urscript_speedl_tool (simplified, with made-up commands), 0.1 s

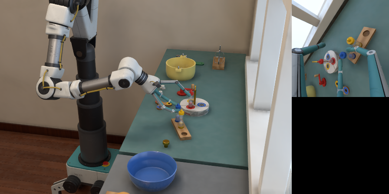R 140 827 1487, 76 64 6, -64 77 -5, 67, tips 0 -63 199, 25 14 199, -25 14 199. Base. Camera 927, 0 47 88, 100 1 0

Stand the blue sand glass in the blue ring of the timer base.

speedl(in_tool([0.000, 0.000, 0.000, 0.00, 0.00, 0.00]), a=5)
rq_move(163)
set_thumb([0.000, 0.000, 0.000])
set_index([-0.053, -0.022, 0.009])
set_middle([0.060, -0.031, 0.001])
set_base([0.000, 0.000, 0.00])
